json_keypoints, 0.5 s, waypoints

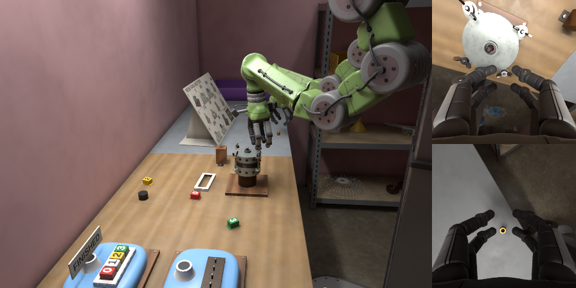R 477 -452 68, -5 -34 -94, -99 13 0, 30, tips 18 -23 146, 18 23 146, -18 23 146, -18 -23 146. L 377 49 149, -7 -7 -100, 65 -76 0, 25, tips 19 20 146, 18 -21 147, -18 -21 146, -18 21 147. Base. Camera -29 1008 563, 48 -79 -37, -86 -51 -4
{"right": {"points": [482.8, -411.0, 180.7, 501.7, -455.2, 68.0, 452.0, -448.5, 68.1], "thumb": [18.1, -23.5, 146.4], "index": [18.4, 22.8, 146.2], "middle": [-18.4, 22.6, 146.1], "ring": [-18.4, -23.0, 146.4]}, "left": {"points": [385.6, 57.0, 268.7, 391.4, 31.9, 149.4, 362.3, 66.3, 149.3], "thumb": [18.9, 20.5, 146.5], "index": [18.4, -20.6, 146.7], "middle": [-18.4, -20.6, 146.4], "ring": [-18.4, 20.7, 146.5]}, "base": [0.0, 0.0, 0.000]}

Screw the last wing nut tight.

{"right": {"points": [482.4, -411.1, 180.6, 501.8, -454.7, 67.7, 452.0, -448.0, 67.8], "index": [18.4, 22.9, 146.2], "middle": [-18.4, 23.3, 145.9], "ring": [-18.4, -22.7, 146.2]}, "left": {"points": [378.7, 58.8, 268.2, 404.2, 55.3, 148.8, 361.6, 40.4, 148.7], "thumb": [18.9, 21.0, 146.2], "index": [18.4, -21.5, 146.3], "middle": [-18.4, -20.7, 146.3], "ring": [-18.4, 20.3, 146.7]}, "base": [0.1, 0.3, -0.001]}
